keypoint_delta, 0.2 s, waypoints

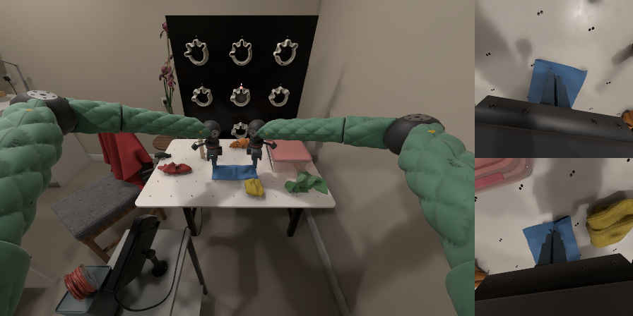R 91 571 700, 0 100 -1, 1 -1 -100, 2. L -119 572 696, 1 100 0, -2 1 100, 2. Base. Head 2 36. Camera 637, 0 60 80, 100 0 0

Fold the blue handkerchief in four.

R499515517500500498500500507 L499515517499500506500500497 B500500500 E500500
